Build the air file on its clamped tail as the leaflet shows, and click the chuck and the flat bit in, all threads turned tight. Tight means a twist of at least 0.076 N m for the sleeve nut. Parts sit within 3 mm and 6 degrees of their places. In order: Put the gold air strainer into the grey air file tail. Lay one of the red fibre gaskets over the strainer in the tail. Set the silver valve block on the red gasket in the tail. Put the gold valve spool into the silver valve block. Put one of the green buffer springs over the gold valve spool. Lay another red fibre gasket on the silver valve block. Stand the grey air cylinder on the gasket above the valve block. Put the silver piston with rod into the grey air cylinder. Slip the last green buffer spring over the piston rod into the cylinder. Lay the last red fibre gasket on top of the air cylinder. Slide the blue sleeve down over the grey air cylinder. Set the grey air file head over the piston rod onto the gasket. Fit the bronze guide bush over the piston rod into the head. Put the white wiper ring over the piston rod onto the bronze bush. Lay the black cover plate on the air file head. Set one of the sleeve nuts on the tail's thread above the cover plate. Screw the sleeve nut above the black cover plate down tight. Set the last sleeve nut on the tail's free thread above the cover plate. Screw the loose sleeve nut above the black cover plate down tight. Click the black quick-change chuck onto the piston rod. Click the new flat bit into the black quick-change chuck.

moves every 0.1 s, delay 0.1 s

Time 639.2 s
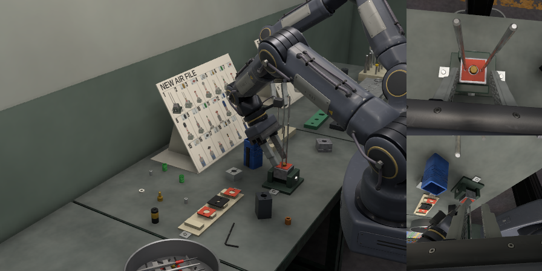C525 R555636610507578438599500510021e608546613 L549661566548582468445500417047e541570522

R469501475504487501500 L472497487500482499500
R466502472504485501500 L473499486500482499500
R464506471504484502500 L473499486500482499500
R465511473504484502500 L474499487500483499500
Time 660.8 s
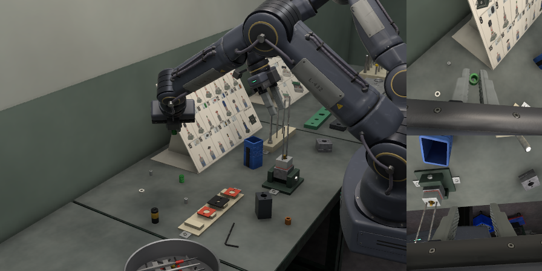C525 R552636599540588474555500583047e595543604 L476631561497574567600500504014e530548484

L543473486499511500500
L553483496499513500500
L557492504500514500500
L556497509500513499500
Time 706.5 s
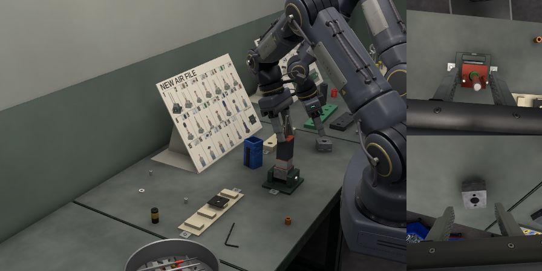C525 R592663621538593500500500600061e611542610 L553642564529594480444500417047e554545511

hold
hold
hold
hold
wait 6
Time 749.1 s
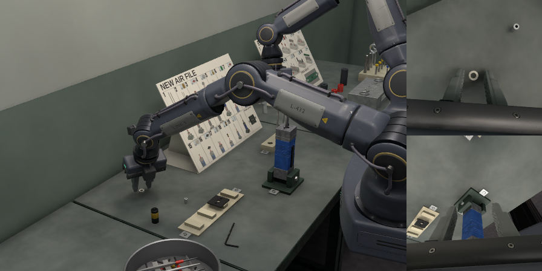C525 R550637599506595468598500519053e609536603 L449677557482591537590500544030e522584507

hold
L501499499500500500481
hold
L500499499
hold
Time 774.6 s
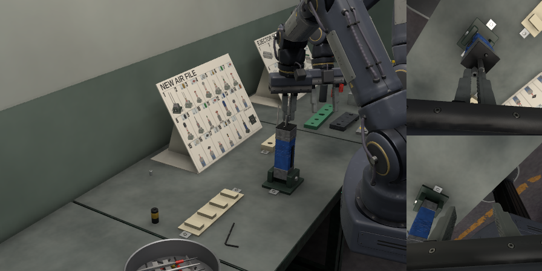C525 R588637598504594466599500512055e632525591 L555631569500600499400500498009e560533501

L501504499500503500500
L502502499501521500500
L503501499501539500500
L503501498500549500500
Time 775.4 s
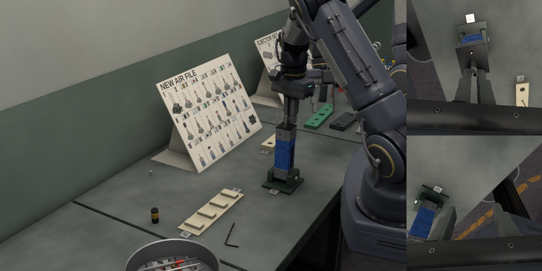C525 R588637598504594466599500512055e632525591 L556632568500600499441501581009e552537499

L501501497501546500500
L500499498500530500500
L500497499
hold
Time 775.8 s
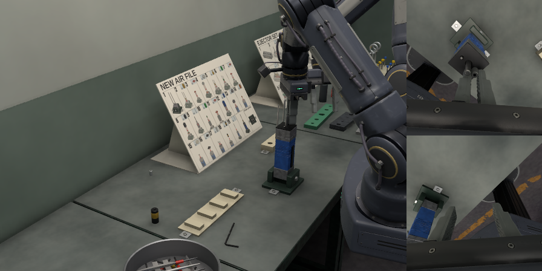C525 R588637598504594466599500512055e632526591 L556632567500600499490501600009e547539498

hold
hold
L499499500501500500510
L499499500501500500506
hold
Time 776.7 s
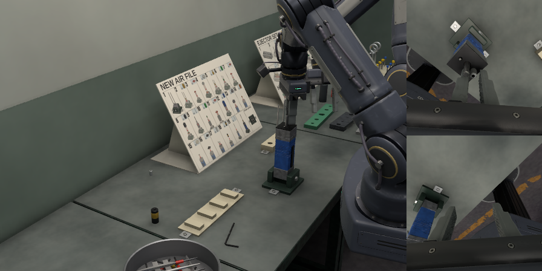C525 R588637598504594466599500512055e632525591 L556632567500600500491500600015e547539497

L501501500500476500500
L501502501500454500500
L500501502500444500500
L499500501500442500500
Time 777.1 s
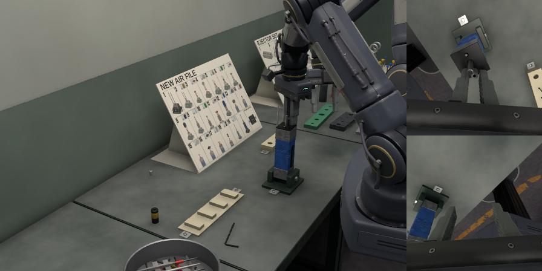C525 R588637598504594466599500512055e632525591 L556633568500600500447500585015e550538498

L498499501500442500500
L497499500500442500500
L497499499500442500500
L498499499500445500485
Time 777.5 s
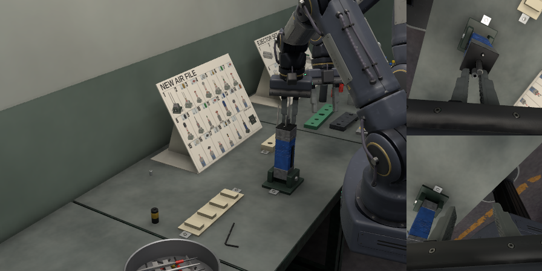C525 R588637598504594466599500512055e632525591 L555633569500600500401500513015e557535501

L499499499500465500500
L500500498500488500500
L501500498500521500500
L503499499500546500500
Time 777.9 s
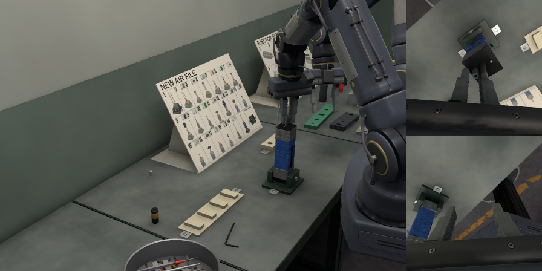C525 R588637598504594466599500512055e632525591 L554633569500600500403500475010e562533502

L505499499500557500500
L505499498500559500500
L504499497500560500500
L504499497501559500500
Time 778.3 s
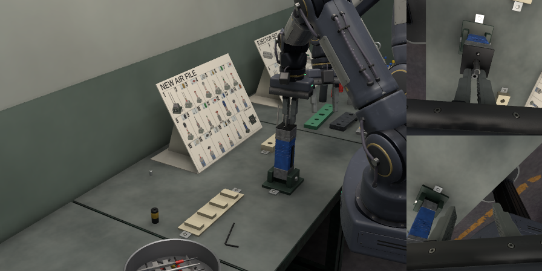C525 R588637598504594466599500512055e632525591 L556633568500600499417500556009e555536500

L503499496501559499500
L503499496500555499510
L502499497500537500505
L501499499500511500500
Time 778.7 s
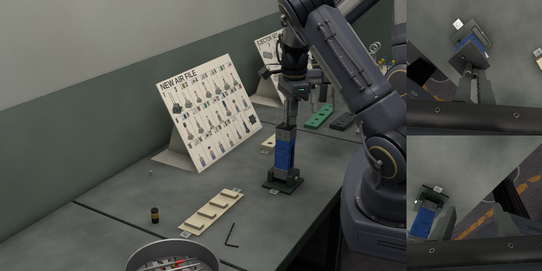C525 R588637598504594466599500512055e632525591 L556633567500600500486500599009e548539498

L501499501500479500500
L500499502500454500500
L499499502500443500500
L498499501500441500500
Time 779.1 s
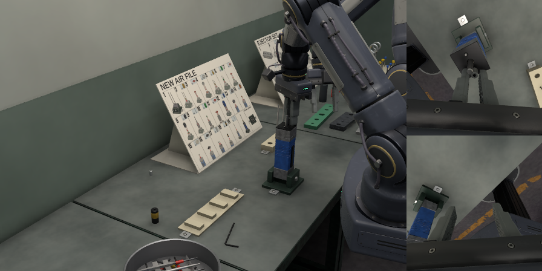C525 R588637598504594466599500512055e632525591 L556633568500600499448501586014e550538499

L497499500500441500500
L497499500500440501500e521492506
L497499499500441501500
L498499499500446500486
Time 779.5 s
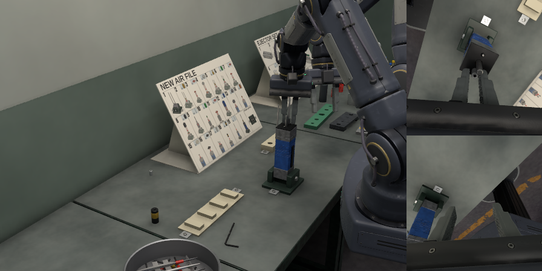C525 R588637598504594466599500512055e632525591 L555633569500600499401500513014e558535501

L498500499501464500500
L500500498500489500500
L502499498500520500500
L504499499500546500500
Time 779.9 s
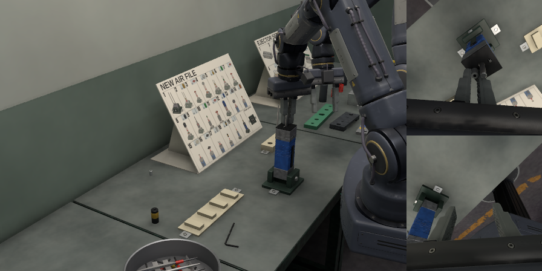C525 R588637598504594466599500512055e632525591 L554633569500600500403500476009e562533502

L505499498500557500500
L505499497500560500500
L504499497500560500500
L504499496500560500500
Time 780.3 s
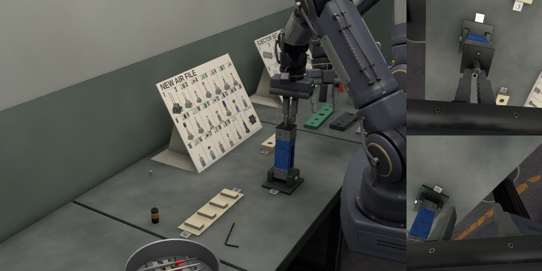C525 R588637598504594466599500512055e632525591 L556633569500600500417500556009e556535500

L503499496500559500500
L502499496500555500510
L501499497500536500505
L500499498500512499500
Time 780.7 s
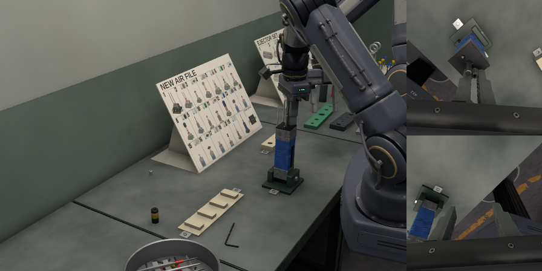C525 R588637598504594466599500512055e632525591 L557633567500600500486500599009e548539498

L500499500500479500500
L499499502500453500500
L500499502500443500500
L498499501500441500500
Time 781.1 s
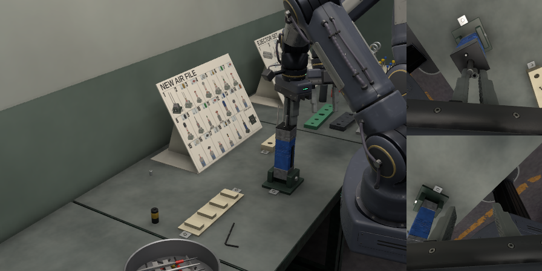C525 R588637598504594466599500512055e632525591 L556633568500600500448500585014e550538499

L497499501500441500500
L497499500500442500500
L498499499500441500500
L498499499500446501487
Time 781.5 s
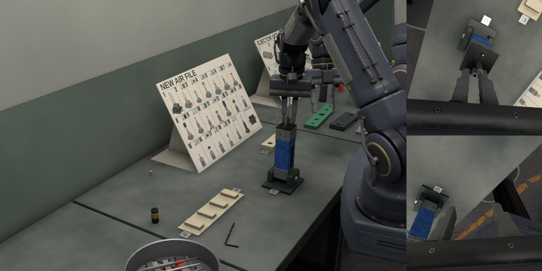C525 R588637598504594466599500512055e632525591 L555633569500600500401500513014e558535501

L498500499500465500500
L500500498500489500500
L503500499500520500500
L504500499500546500500
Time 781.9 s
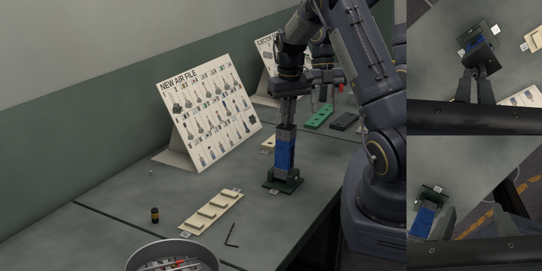C525 R588637598504594466599500512055e632525591 L554633569500600500403500476009e562533502

L505500498500558500500
L505500497500561500500
L504500497500559499500
L503500496500558499500
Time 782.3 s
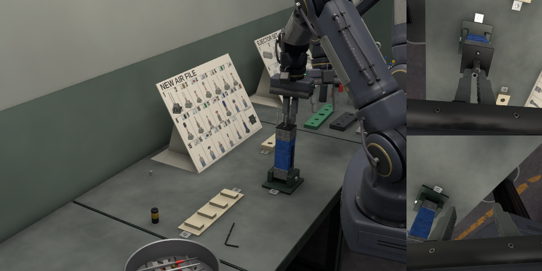C525 R588637598504594466599500512055e632525591 L556633568500600500418500557009e555535500

L503500496500558500500
L502500496500555500510
L501500497500536499506
L501500498500514499500
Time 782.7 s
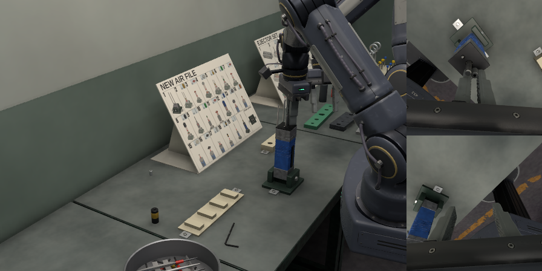C525 R588637598504594466599500512055e632525591 L557633567500600500486500599009e548539498

L501499499500504500500
hold
L500499499
hold
hold
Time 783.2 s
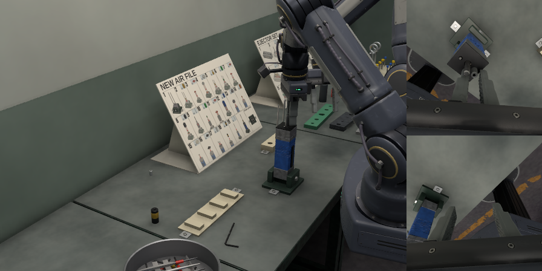C525 R588637598504594466599500512055e632525591 L557633567500600499493501600015e547540498

hold
L501499500501475500500
L500499501500451500500
L499499502500443500500
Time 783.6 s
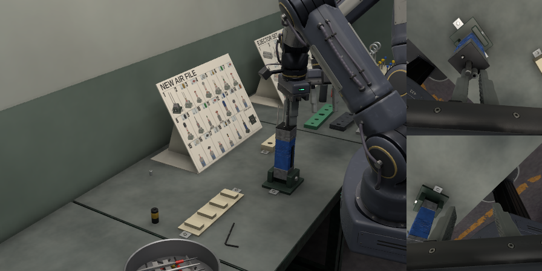C525 R588637598504594466599500512055e632525591 L556633568500600500467500594015e548539498

L498499502500442500500
L498499501500441500500
L497499500500440501500
L497499499500442501500
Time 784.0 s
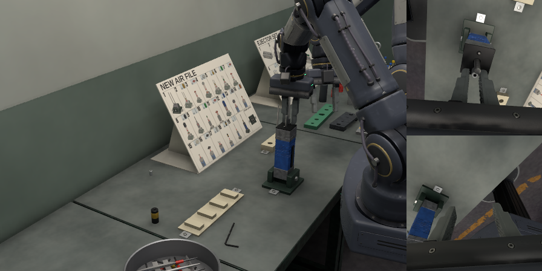C525 R588637598504594466599500512055e632525591 L555633569500600500406501535015e555536500

L498500499500445500486
L499500498500464500500
L500499498500488500500
L502499499500521500500
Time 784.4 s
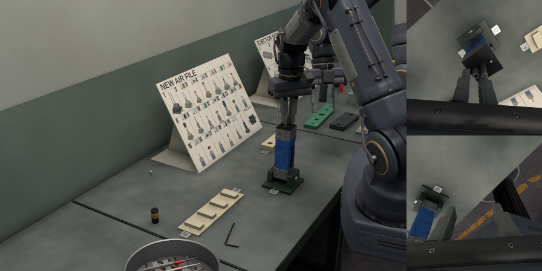C525 R588637598504594466599500512055e632525591 L554633569500600500404500471009e562534502

L504499499500547500500
L505499499500558500500
L505499498500559499500
L504499497500560499500
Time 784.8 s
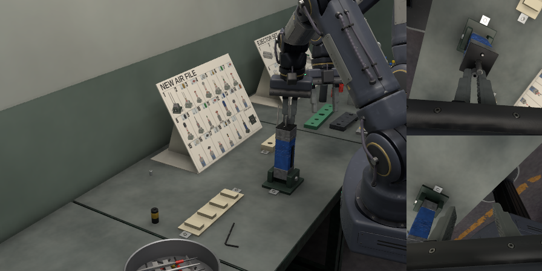C525 R588637598504594466599500512055e632525591 L555633569500600500407500537009e557535501

L504499497500559499500
L503499496500558499500
L502499496501554499510
L502499497501536500505
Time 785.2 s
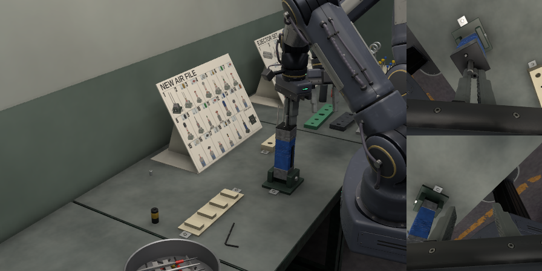C525 R588637598504594466599500512055e632525591 L556633567500600499470500595009e549538499

L501499499500511500500
L500499500500480500500
L500499501500454500500
L499499502500443500500
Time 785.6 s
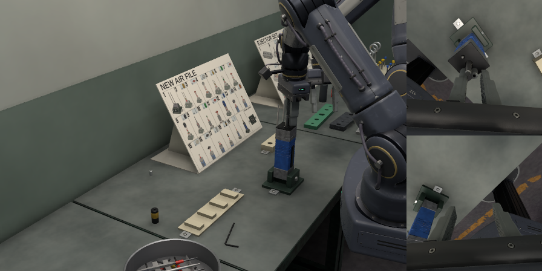C525 R588637598504594466599500512055e632525591 L556633568500600500468500595019e548539498

L498499501500441500500
L498499501500442500500
L497499500500441500500
L497499499500441500500
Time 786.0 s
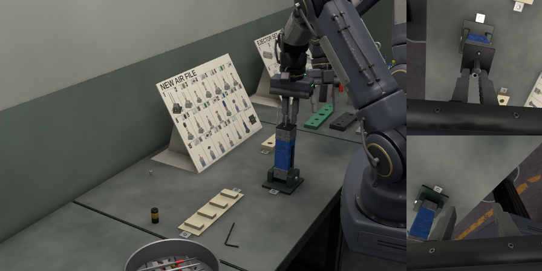C525 R588637598504594466599500512055e632525591 L555633569500600499406500535014e555536500

L498499499500445500486e520494506
L499500499500465501500
L501500499500488501500
L503500499500520500500
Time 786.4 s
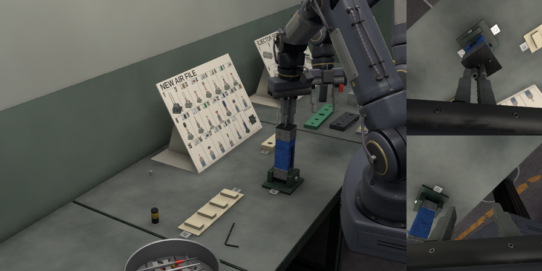C525 R588637598504594466599500512055e632526591 L554633569500600500404500471009e563533502

L504500499500547500500
L505500498500558500500
L505500498500561499500
L504500497500559499500
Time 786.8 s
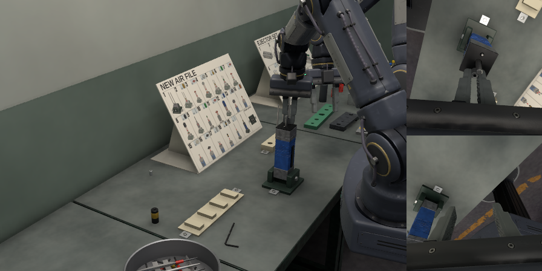C525 R588637598504594466599500512055e632526591 L555633569499600500407500537009e558535501

L504500497500559499500
L503500496500559499500
L502499496501555499510
L502499497501537500506
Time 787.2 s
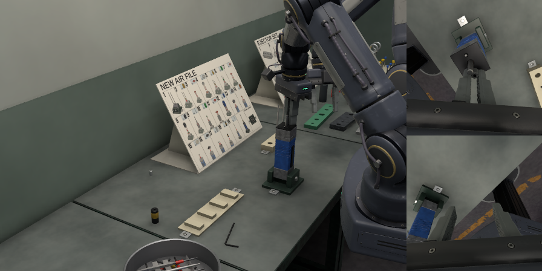C525 R588637598504594466599500512055e632526591 L556633567500600499470500595009e550538499

L501499499500511500500
L501499501500479500500
L500500502500454500500
L499499501500442500500
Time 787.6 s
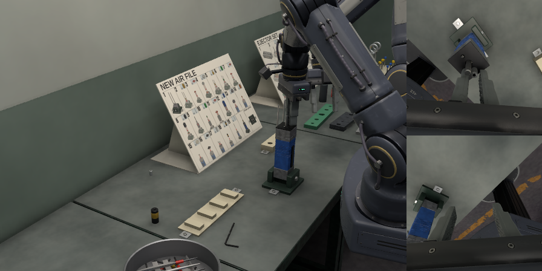C525 R588637598504594466599500512055e632526591 L557633568500600500467500595015e548539498

L498499501500442500500
L497499501500441500500
L497499500500442500500
L497499499500441500500
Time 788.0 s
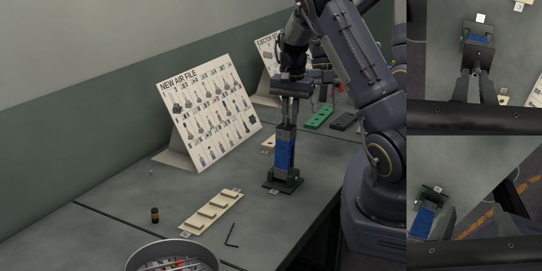C525 R588637598504594466599500512055e632526591 L555633569500600499406501535015e556536500

L497499499500445501486
L498499498500464501500
L500500498500489500500
L502500499500521500500
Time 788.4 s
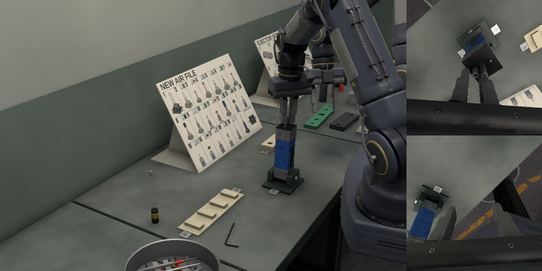C525 R588637598504594466599500512055e632526591 L554632569500600500404500471015e563533502

L503500499500546500500
L504499498500556500500
L504499498500558499500
L504499497500559500500
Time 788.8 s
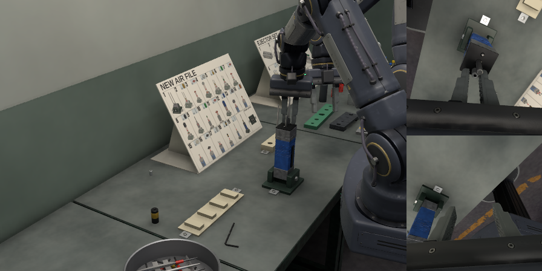C525 R588637598504594466599500512055e632526591 L555633569500600499407500538012e558535501

L504500496501558500500
L503500496500557499500
L502500496500556499505
L501500497500536500500
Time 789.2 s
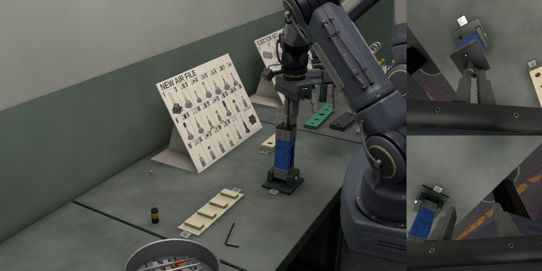C525 R588637598504594466599500512055e632526591 L556633567500600499470501595009e550538498

L501500499500511500500
L500500500500480500500
L500499501501454500500
L499498502501442500500
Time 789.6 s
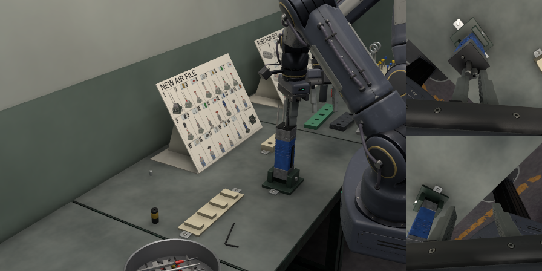C525 R588637598504594466599500512055e632526591 L556633568500600499469500595014e548539498

L498499501500440500500
L498499501500441500500
L498499500500441500500
L497499499500441500500
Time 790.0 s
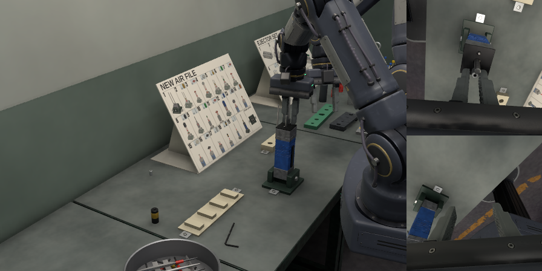C525 R588637598504594466599500512055e632526591 L555633569500600500407500536014e556535500

L497500499500444500486
L499499499500465500500
L500499498500485500500
hold
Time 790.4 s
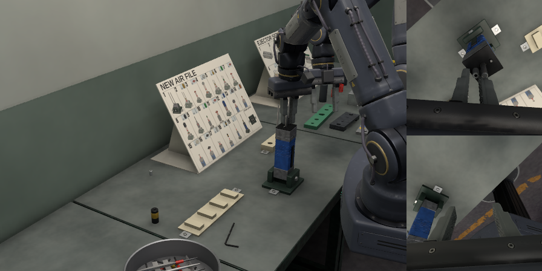C525 R588637598504594466599500512055e632526591 L554633569500600500404500471014e562534502

hold
L501500499500500500500
hold
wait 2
L503500500500525500500
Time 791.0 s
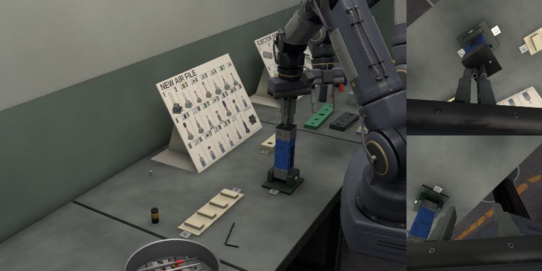C525 R588637598504594466599500512055e632526591 L554633569500600500405500469009e562533502

L504500500500550500500
L504500499500559500500
L504500498501558499500
L504500498501560499500
